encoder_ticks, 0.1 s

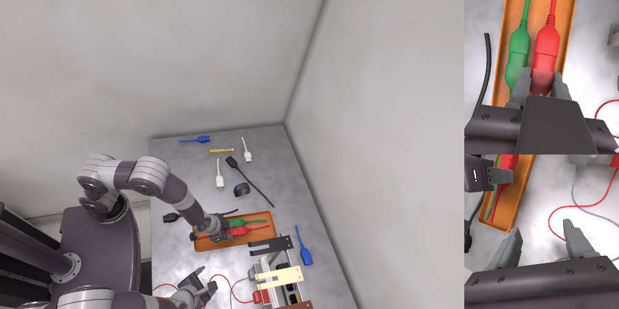R joints 1 -19 63 116 -69 -27 -131, 370 -102 921, 46 41 -79, 44 -87 -20, 66. L joints -22 20 41 99 55 -13 -36, 479 66 859, 49 1 -87, -2 -100 -2, 34. Torso joints 680. Base. Camera 364 -268 1905, 16 56 -82, 98 -19 6
2062,1833,2769,3370,1264,1744,557,66,1799,2276,2516,3178,2670,1897,1640,34,680,0,0,2048

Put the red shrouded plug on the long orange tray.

2062,1833,2769,3370,1264,1744,556,66,1798,2284,2512,3172,2673,1897,1638,0,680,0,0,2048
